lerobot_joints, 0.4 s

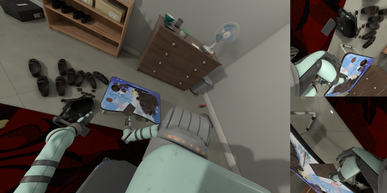R joints 7 34 -37 71 -26 -74 -19, 279 -481 282, 50 -86 0, 0 0 -100, 40, tips 13 13 105, 18 65 105, 3 66 105. L joints 56 -5 -48 58 61 -40 144, 469 -258 439, 10 -99 0, 0 0 100, 34, tips 13 -16 104, 18 -62 105, 4 -63 105. Torso joints 14. Camera 285 -76 1066, 1 -68 -73, -76 -48 44
{"right_j1.pos": 7.2, "right_j2.pos": 33.9, "right_j3.pos": -36.7, "right_j4.pos": 71.1, "right_j5.pos": -26.1, "right_j6.pos": -73.7, "right_j7.pos": -18.5, "right_grip.pos": 50, "right_thumb_x.pos": 12.6, "right_thumb_y.pos": 12.7, "right_thumb_z.pos": 104.6, "right_index_x.pos": 18.2, "right_index_y.pos": 65.1, "right_index_z.pos": 105.1, "right_middle_x.pos": 3.1, "right_middle_y.pos": 66.2, "right_middle_z.pos": 105.2, "left_j1.pos": 55.9, "left_j2.pos": -5.0, "left_j3.pos": -48.4, "left_j4.pos": 58.1, "left_j5.pos": 60.6, "left_j6.pos": -39.5, "left_j7.pos": 144.0, "left_grip.pos": 42, "left_thumb_x.pos": 12.7, "left_thumb_y.pos": -16.0, "left_thumb_z.pos": 104.3, "left_index_x.pos": 17.7, "left_index_y.pos": -62.2, "left_index_z.pos": 105.4, "left_middle_x.pos": 3.5, "left_middle_y.pos": -62.5, "left_middle_z.pos": 104.9, "t1.pos": 14.0}

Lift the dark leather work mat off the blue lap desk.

{"right_j1.pos": 7.5, "right_j2.pos": 33.9, "right_j3.pos": -36.7, "right_j4.pos": 70.5, "right_j5.pos": -26.2, "right_j6.pos": -73.3, "right_j7.pos": -18.5, "right_grip.pos": 48, "right_thumb_x.pos": 12.5, "right_thumb_y.pos": 15.3, "right_thumb_z.pos": 104.6, "right_index_x.pos": 18.2, "right_index_y.pos": 62.7, "right_index_z.pos": 105.1, "right_middle_x.pos": 3.1, "right_middle_y.pos": 63.7, "right_middle_z.pos": 105.2, "left_j1.pos": 56.0, "left_j2.pos": -5.1, "left_j3.pos": -48.4, "left_j4.pos": 57.9, "left_j5.pos": 60.7, "left_j6.pos": -39.5, "left_j7.pos": 143.8, "left_grip.pos": 42, "left_thumb_x.pos": 12.3, "left_thumb_y.pos": -16.0, "left_thumb_z.pos": 104.5, "left_index_x.pos": 17.7, "left_index_y.pos": -62.4, "left_index_z.pos": 105.4, "left_middle_x.pos": 3.6, "left_middle_y.pos": -62.7, "left_middle_z.pos": 105.0, "t1.pos": 14.0}
